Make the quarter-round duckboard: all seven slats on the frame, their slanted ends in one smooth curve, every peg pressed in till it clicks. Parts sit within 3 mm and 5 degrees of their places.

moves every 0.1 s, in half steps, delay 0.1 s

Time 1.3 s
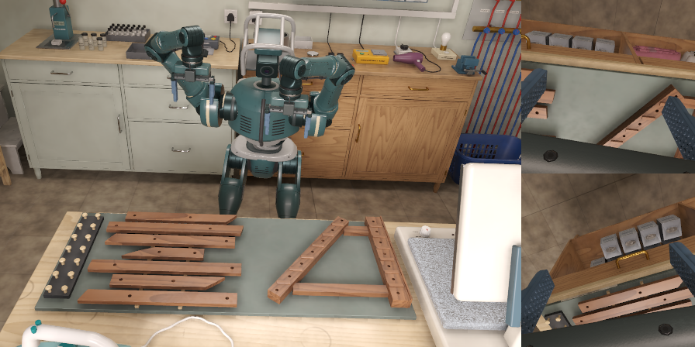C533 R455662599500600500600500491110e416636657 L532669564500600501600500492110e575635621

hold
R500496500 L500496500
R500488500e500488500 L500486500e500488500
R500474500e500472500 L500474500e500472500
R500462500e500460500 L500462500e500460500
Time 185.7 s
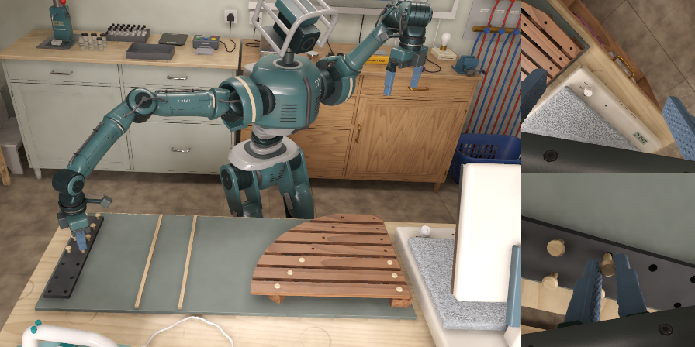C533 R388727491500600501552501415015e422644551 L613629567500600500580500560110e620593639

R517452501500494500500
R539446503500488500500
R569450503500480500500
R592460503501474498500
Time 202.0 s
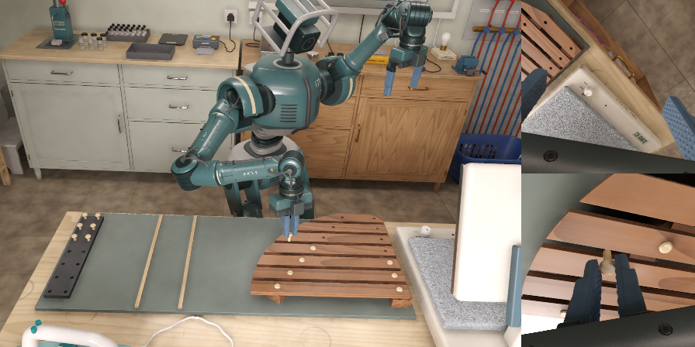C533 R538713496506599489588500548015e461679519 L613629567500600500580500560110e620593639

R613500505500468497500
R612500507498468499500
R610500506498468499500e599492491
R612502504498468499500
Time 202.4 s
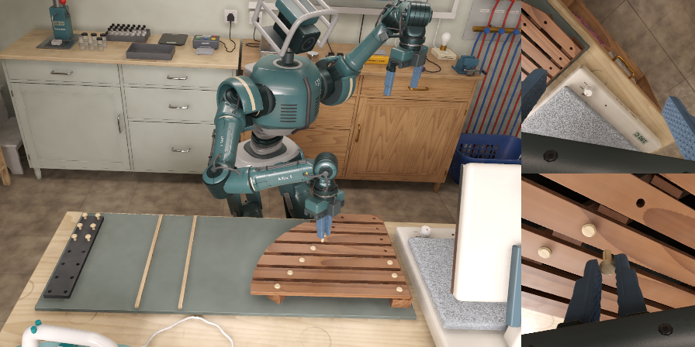C533 R562713497509599491574500567015e484681515 L613629567500600500580500560110e620593639

R612506504500468500500
R610510506500468500500
R610516506500468497500
R606518505500470497500
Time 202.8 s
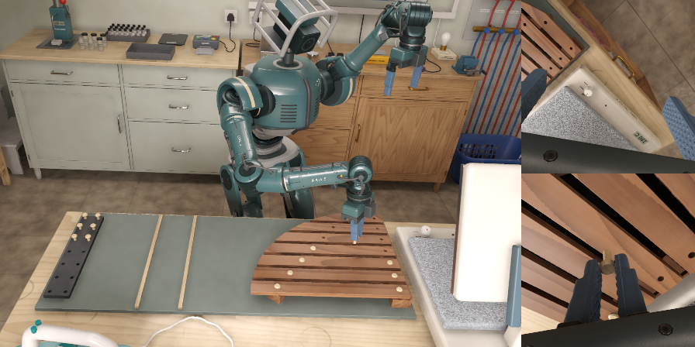C533 R585715498510599494556500583015e506679515 L613629567500600500580500560110e620593639

R592518503498474499500
R573516501498480499500
R548514500500486497500
R528508500500492497500
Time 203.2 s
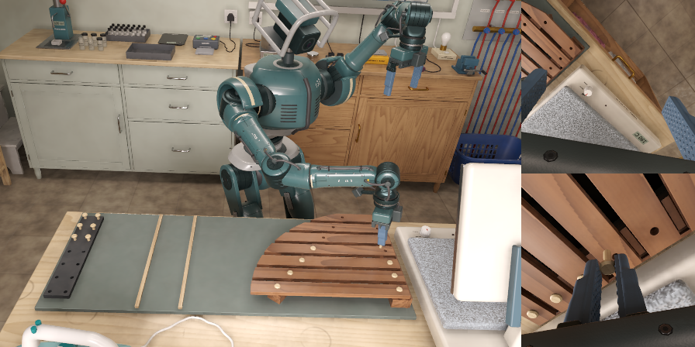C533 R603718499512599496541499591015e524676522 L613629567500600500580500560110e620593639

R516506500
R507502501500498500500
hold
hold
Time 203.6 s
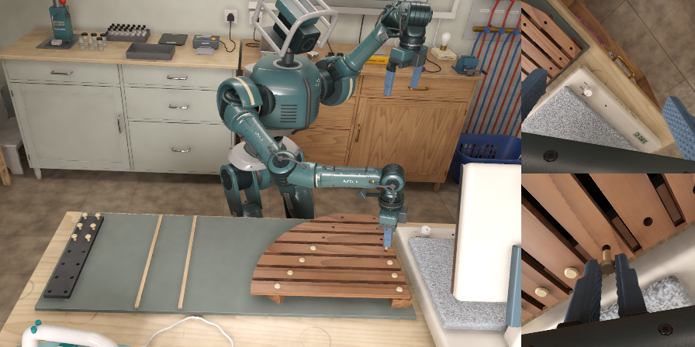C533 R606719499513599496538499593015e528675524 L613629567500600500580500560110e620593639

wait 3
R500504500
R500508497
R501510498
R500510500
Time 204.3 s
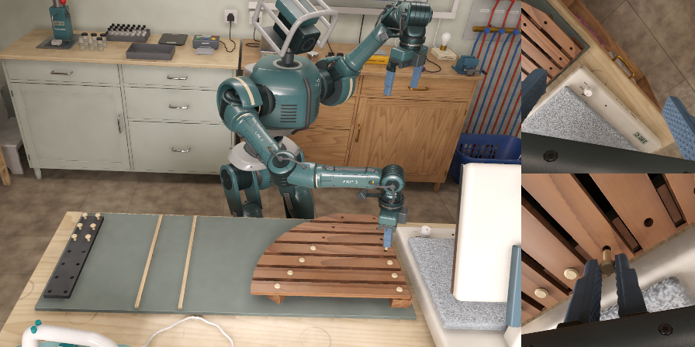C533 R606720499513599496538499593015e528675524 L613629567500600500580500560110e620593639

R500512500
R500510500
R500506500
hold
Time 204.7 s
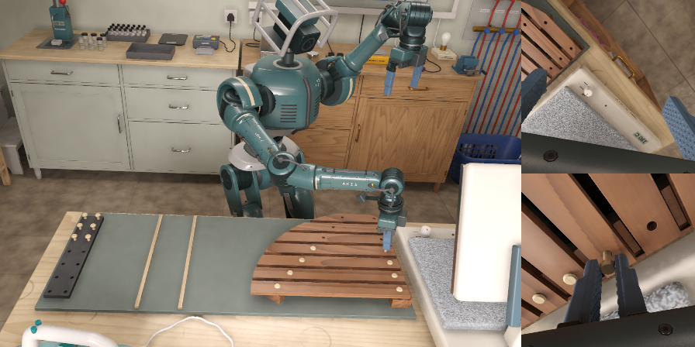C533 R606722499513599496538499593015e528676524 L613629567500600500580500560110e620593639

hold
R500504500
R500510500
R500514500
R500516500500500500510
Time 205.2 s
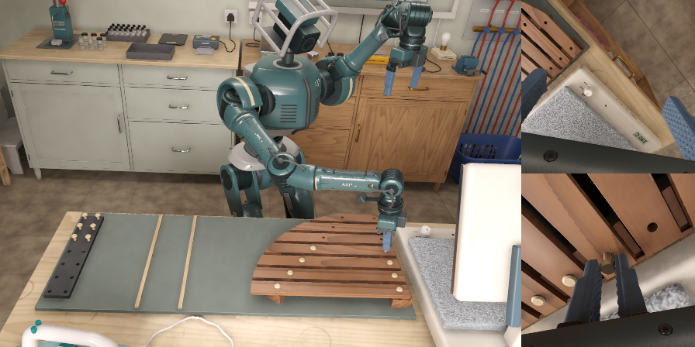C533 R606723499513599496538499593015e528676524 L613629568500600500580500560110e620593639

hold
hold
R500500500
R500498500
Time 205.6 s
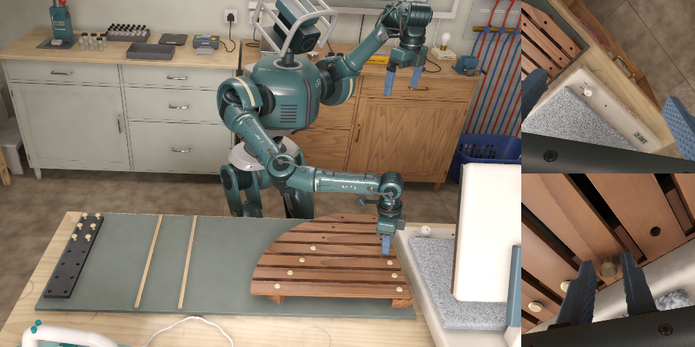C533 R606725499513599496538499593025e528677524 L613629567500600500580500560110e620593639

R500486500
R500472497
R501476483
R502492468
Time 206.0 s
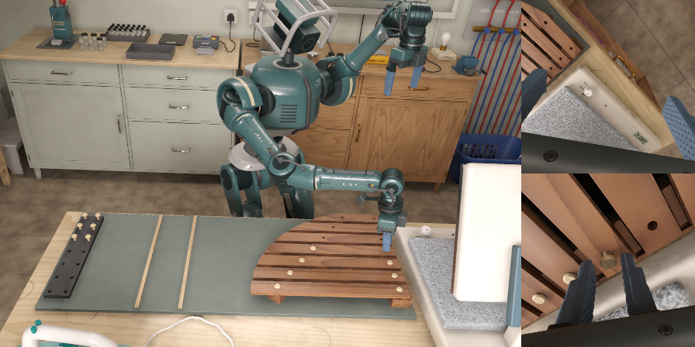C533 R606721498513599496538499593025e528676524 L613629567500600500580500560110e620593639

R501504476
R502510491
R501520498
R500530500
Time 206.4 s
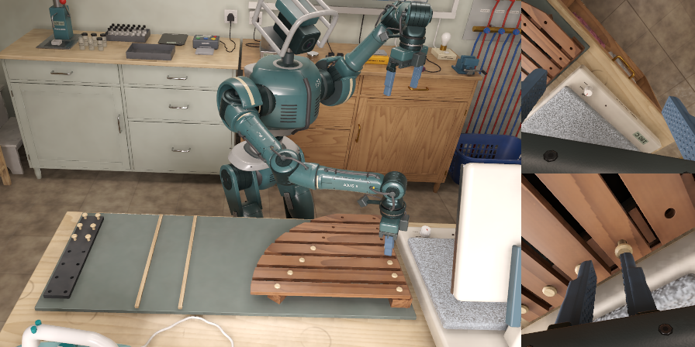C533 R607722494513599496538499593025e530674525 L613629567500600500580500560110e620593639

R500538500
R499546502
R500536500
hold
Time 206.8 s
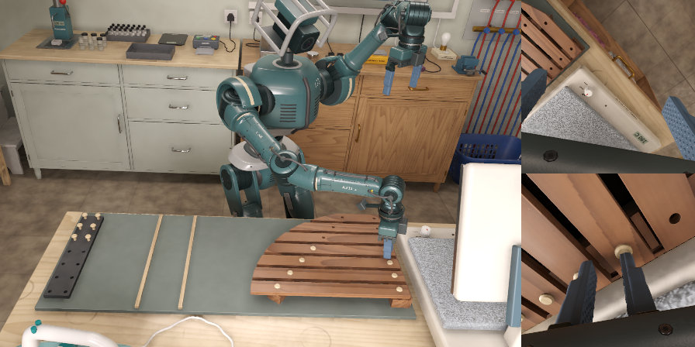C533 R607725494514599496538499593024e530676525 L613629568500600500580500560110e620593639

hold
hold
hold
R500510500
R496488499500502503500e493486492
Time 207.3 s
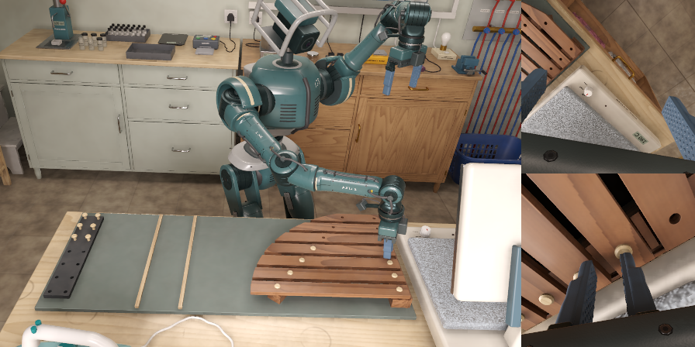C533 R606725494514599496537498593024e530676525 L613629568500600500580500560110e620593639

R473472502499510502500e465492477
R442462503499518502500
R411474503500526503500
R395486504502532501500
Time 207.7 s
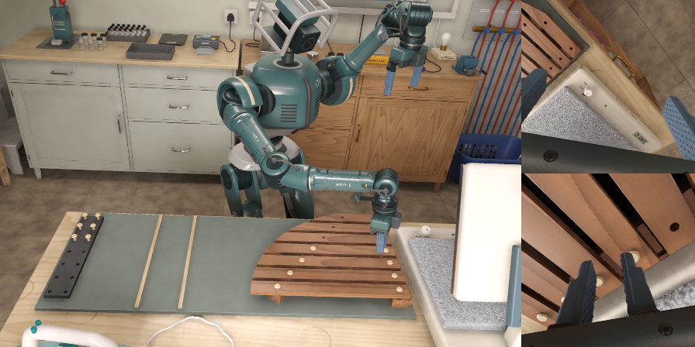C533 R598720495512599495546499589025e524675521 L613629568500600500580500560110e620593639

R388496503502534501500
R385498504502534501500
R384500505503534502500
R384502505503534502500
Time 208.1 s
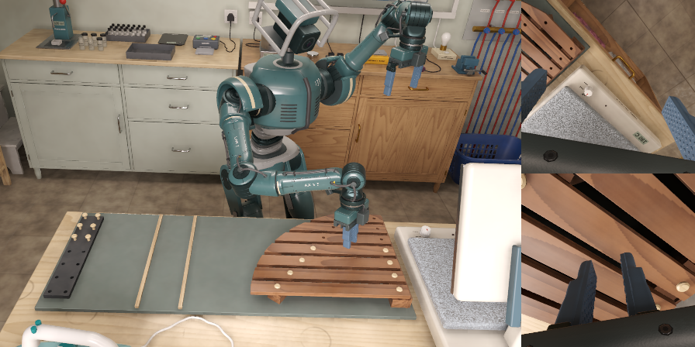C533 R575718495509599492566500575025e501681515 L613629567500600500580500560110e620593639

R387502505503536502500
R387500505503536502500e399498505
R385500504503534502500e397490511
R385500504503534502500
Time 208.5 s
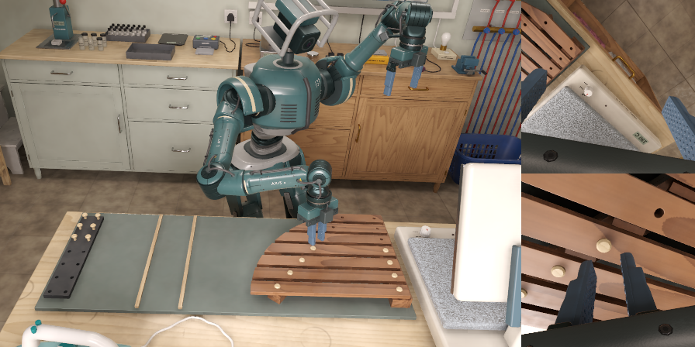C533 R551718496506599492583500556025e479683516 L613629567500600500580500560110e620593639

R387502505503534502500
R387502505503534502500
R387500505503534502500
R387500505503534502500
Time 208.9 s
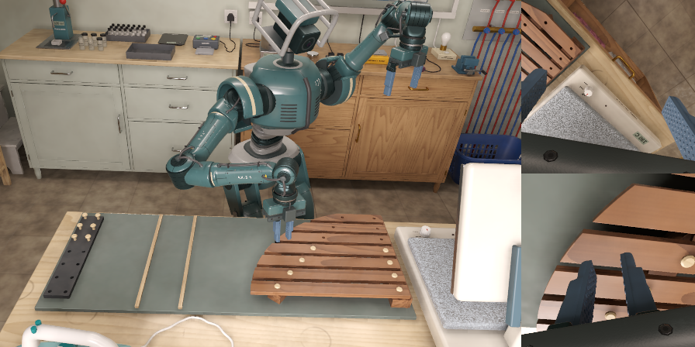C533 R527718497503600492594500534025e457679521 L613629567500600500580500560110e620593639

R387500505503534500500
R387500505503534500500
R388498503502534501500
R388498503503534502500
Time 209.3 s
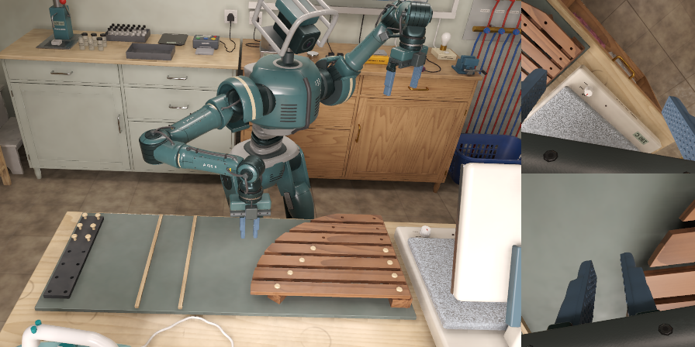C533 R503718498501600493600500509025e436667532 L613629567500600500580500560110e620593639

R387500505504534501500
R387500505503536500500e459408572
R387500505502536501500e467424571
R388498503501534498500
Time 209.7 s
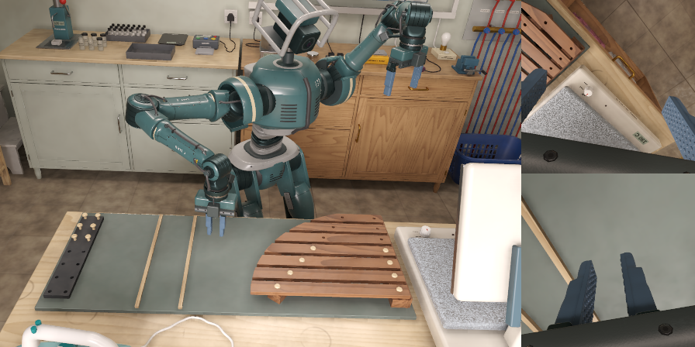C533 R479718499498600495599501484025e424646547 L613629567500600500580500560110e620593639

R388500503501534498500
R387500505503534500500
R388500506502534501500
R388500503502534501500
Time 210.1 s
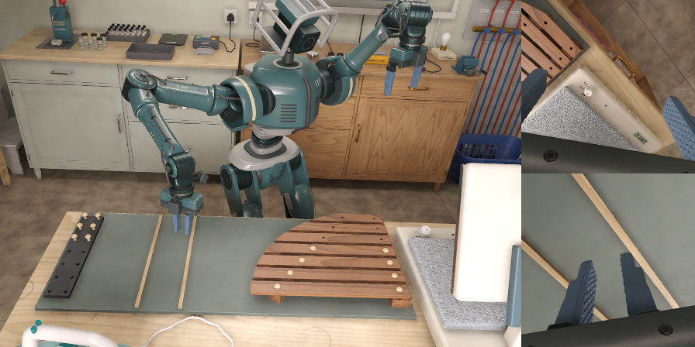C533 R455718500498600497591501459025e420634560 L613629567500600500580500560110e620593639

R388500503503534500500
R389500504503534500500
R389500504501534498500
R389504504501534498500
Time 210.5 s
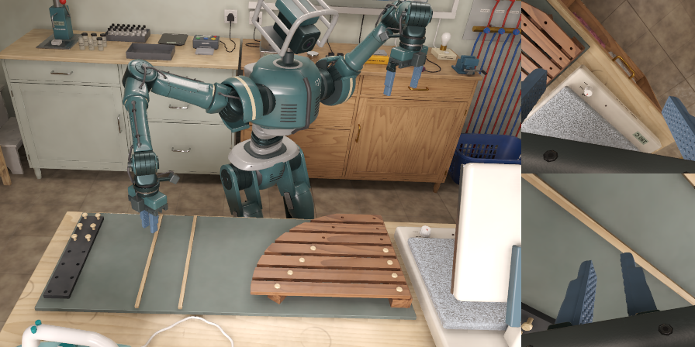C533 R431718501498600499578501438025e419630568 L613629567500600500580500560110e620593639

R388510503502534501500
R389516504502534501500
R392522504501532498500
R398524503501530498500
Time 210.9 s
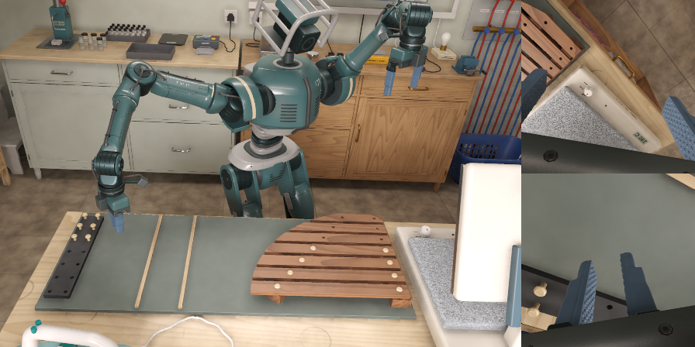C533 R408720502499600500560501420025e418631570 L613629567500600500580500560110e620593639

R412526502500526500500
R430524501500522500500
R453516501500516500500
R472510500502508501500
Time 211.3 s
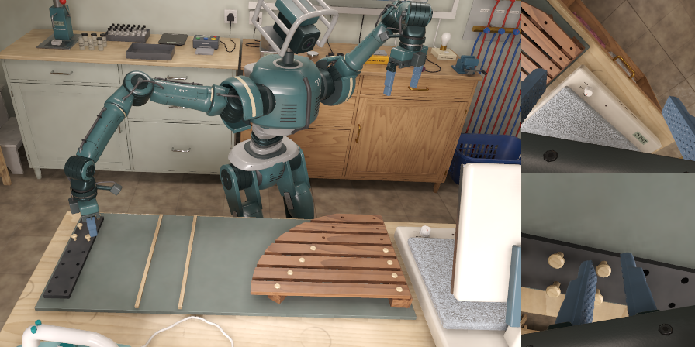C533 R391725503500600501545501411025e417638566 L613629567500600500580500560110e620593639

R484506500500504503500
R493504499
hold
R500500500500500500500
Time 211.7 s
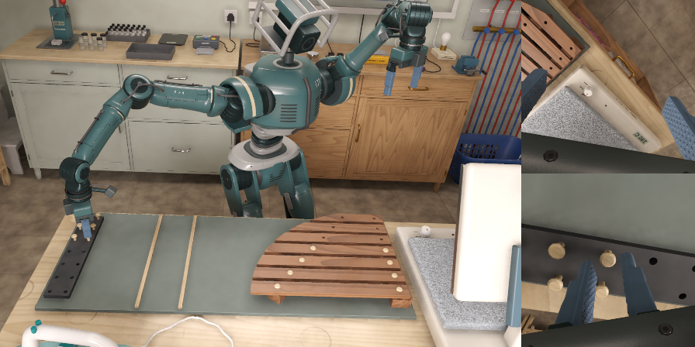C533 R387726503499600501542501409025e417640564 L613629567500600500580500560110e620593639

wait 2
R500506500
R500514500
R500518500
R500516500
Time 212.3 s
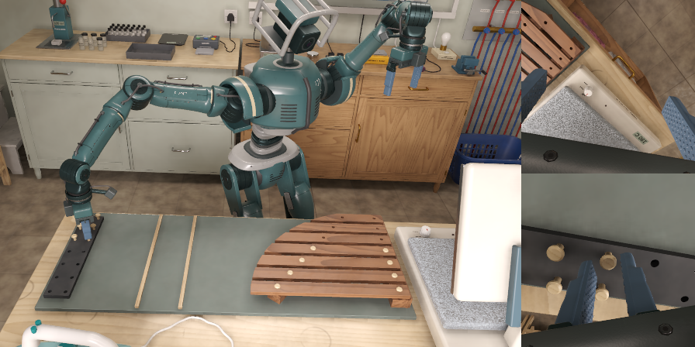C533 R387728503499600501542501409025e417640564 L613629567500600500580500560110e620593639

R500512500
hold
R500502500
R500502500500500500475
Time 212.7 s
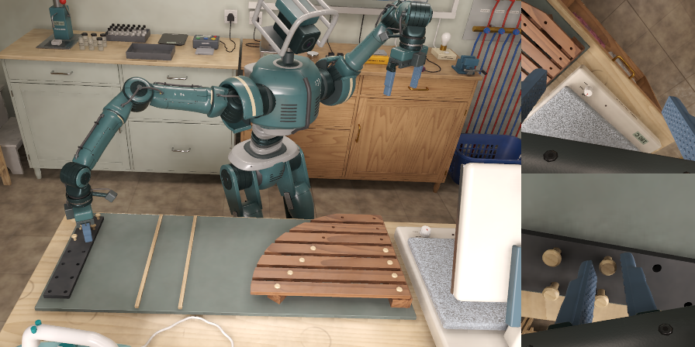C533 R387730503499600501542501409025e417641563 L613629567500600500580500560110e620593639

hold
R500500500
hold
hold
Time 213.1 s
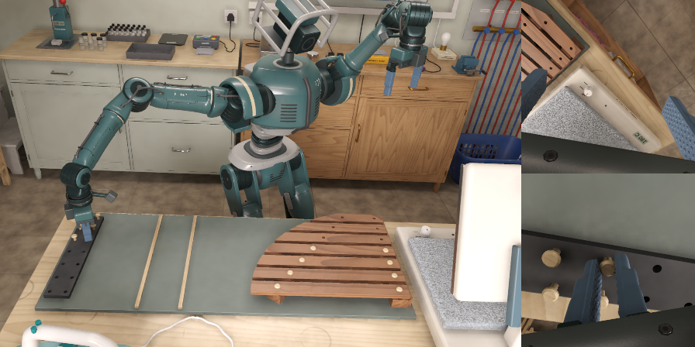C533 R387730503499600501542501409015e417641563 L613629567500600500580500560110e620593639

hold
R500488500
R500474500
R500464500
R504460501
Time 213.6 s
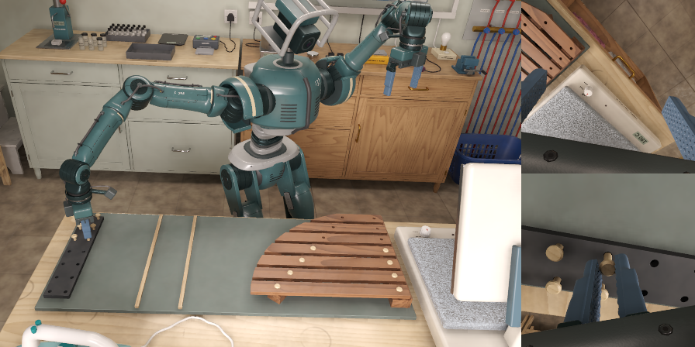C533 R387727503499600501542501409015e417640564 L613629567500600500580500560110e620593639

R517452501500494500500
R536446503501486498500
R566450504500478500500
R590462505500470500500
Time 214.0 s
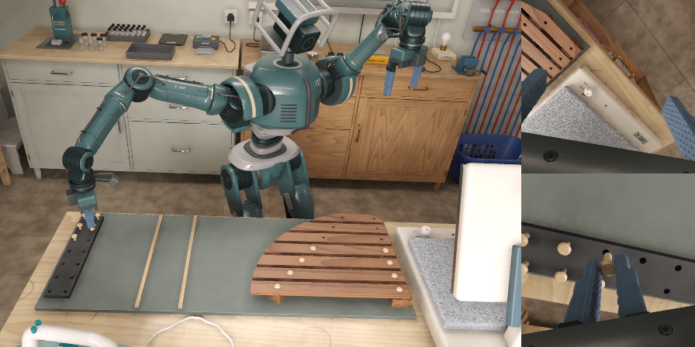C533 R393716503499600501548502412015e417635568 L613629567500600500580500560110e620593639

R604476503501466498500
R607490503500464497500
R609498504500464497500
R610500506501464498500
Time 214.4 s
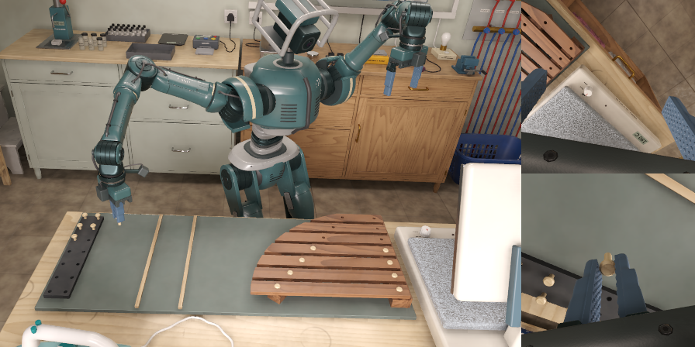C533 R415712504499600501569501427015e419628573 L613629567500600500580500560110e620593639

R610500506500464500500
R609500504500462500500
R609500504501462498500
R609500504501464498500
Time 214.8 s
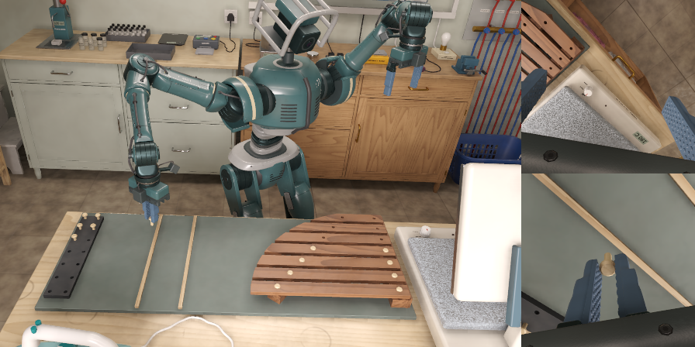C533 R438712505499600501586502449015e420626572 L613629567500600500580500560110e620593639

R609500504501464498500
R609500504498464499500
R609500504498462499500
R609500504500462500500
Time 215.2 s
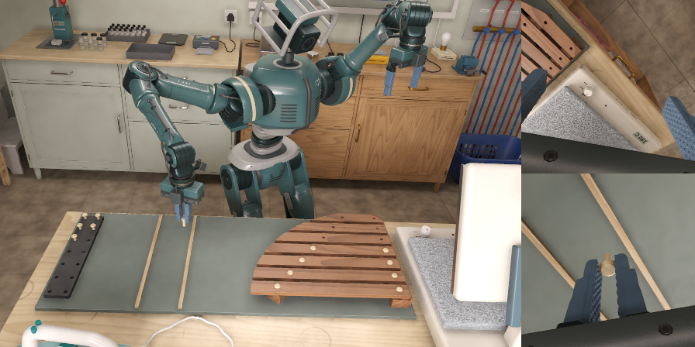C533 R461712506499600500596501473015e421629565 L613629567500600500580500560110e620593639

R609502504501464498500e511560435
R609502504501464498500
R609500504500464500500
R609500504500464500500
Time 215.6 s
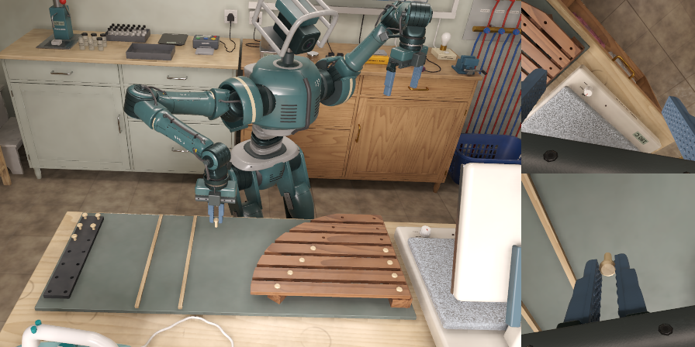C533 R484712507499600501600501500015e423641551 L613629567500600500580500560110e620593639

R609502504500462500500
R609500504500462500500
R610500503500464500500e597610426
R612500504500464500500e605582435
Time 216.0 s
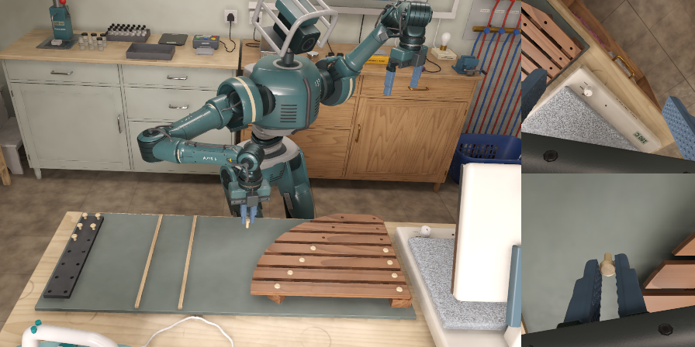C533 R507712508499600501596500527015e435666533 L613629567500600500580500560110e620593639

R610502506498462499500e602550445
R609506507500462497500e597516452
R610508506501464498500e594492455
R609510504500464500500e595484460
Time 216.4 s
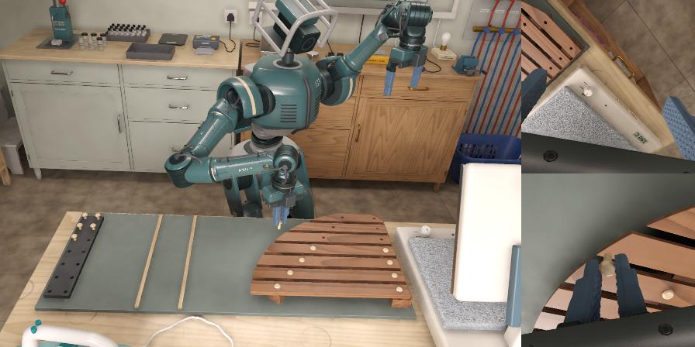C533 R531713509499600501585500552015e457678521 L613629567500600500580500560110e620593639

R606514505498464499500e596494472
R600516505500466497500e593504482
R586516504501472498500
R567514502500478500500
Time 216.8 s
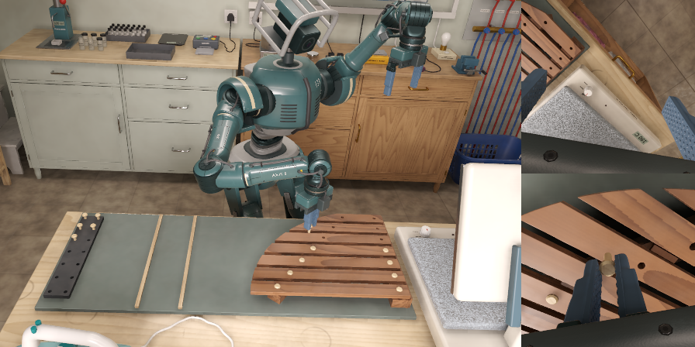C533 R553716510499600501570500572015e477677514 L613629567500600500580500560110e620593639

R544512502498484499500
R527508501498490499500
R514504501
R507500501501498498500
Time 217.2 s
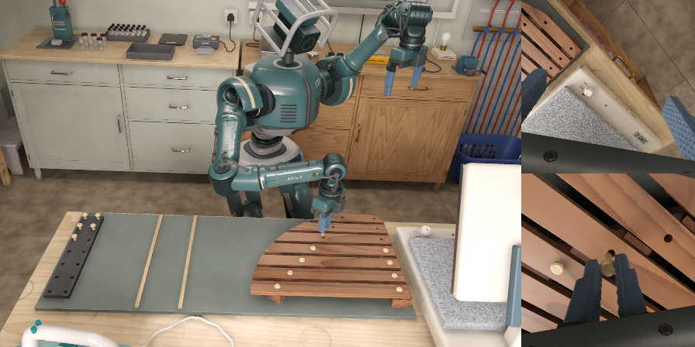C533 R561718510499600501562500579015e487678513 L613629567500600500580500560110e620593639

R503500500
R500500500500500500500
R500500500
hold
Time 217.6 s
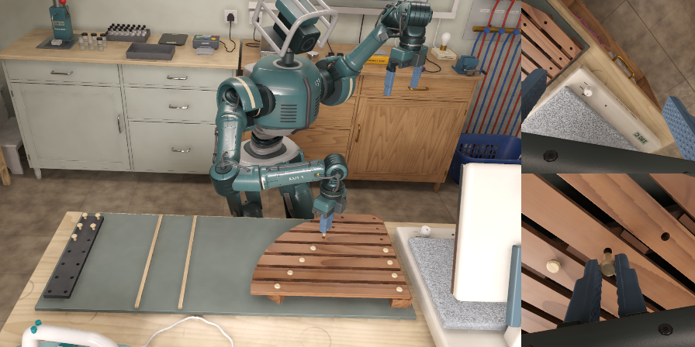C533 R562718510500600501561500579015e488678513 L613629567500600500580500560110e620593639

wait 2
R500504500
R499510502
R499514502
R500512500
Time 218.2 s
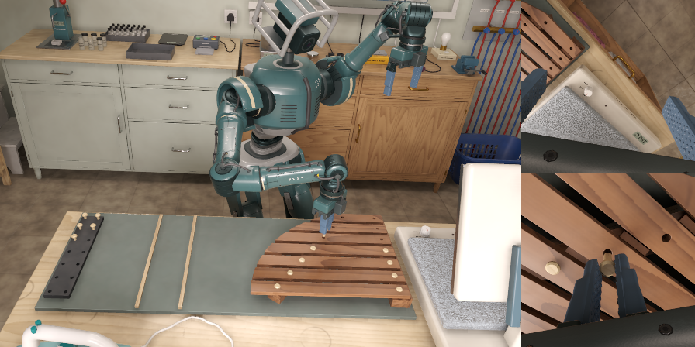C533 R562720510500600501561500579015e488678514 L613629567500600500580500560110e620593639

R500512500
R500510500
R500506500
hold
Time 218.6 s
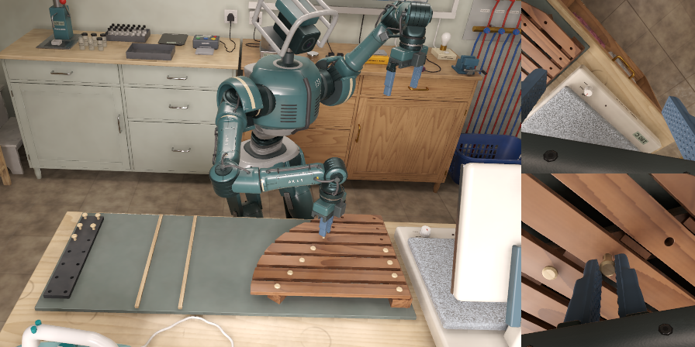C533 R562722510500600501561500579015e488679514 L613629567500600500580500560110e620593639

hold
R500506500
R500510500
R498512499
R498514499500500500510
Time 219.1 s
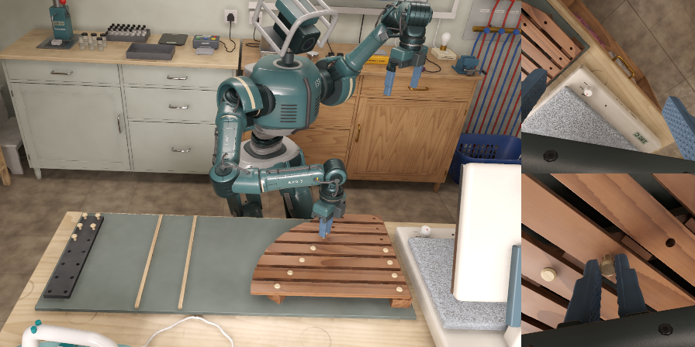C533 R562723510500600501561500579015e488680514 L613629568500600500580500560110e620593639

R498514499
hold
hold
R500496500
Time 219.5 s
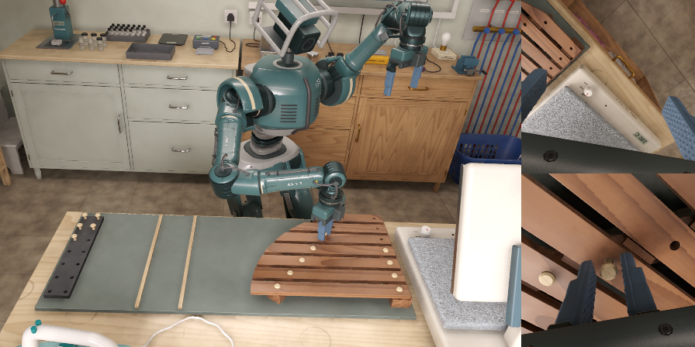C533 R562725510500600501561500579025e488681514 L613629567500600500580500560110e620593639

R500486500
R498474499
R491478488
R483492479
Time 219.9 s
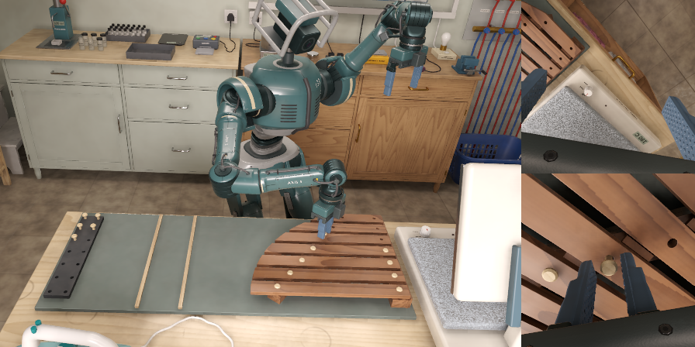C533 R562722510500600501561500579025e488680514 L613629567500600500580500560110e620593639

R485504483
R495512493
R501522498
R500532500
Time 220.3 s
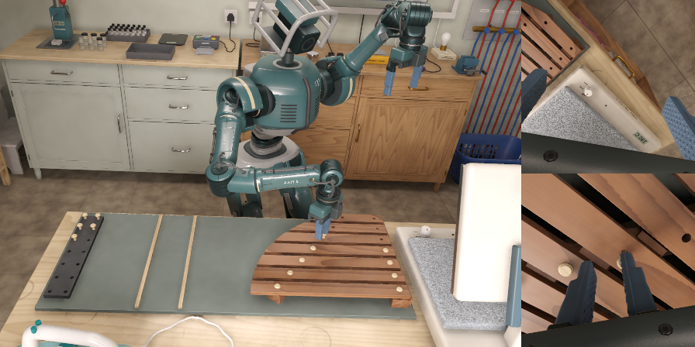C533 R559721507500600501561499579025e485679514 L613629567500600500580500560110e620593639

R500538500
R498546499
R501540498
hold
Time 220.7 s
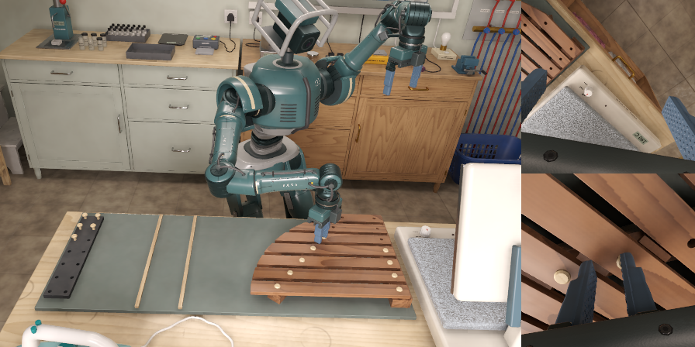C533 R559725507501600501561499579024e485681514 L613629568500600500580500560110e620593639

hold
R500508500
R496486499
R473470499499508502500
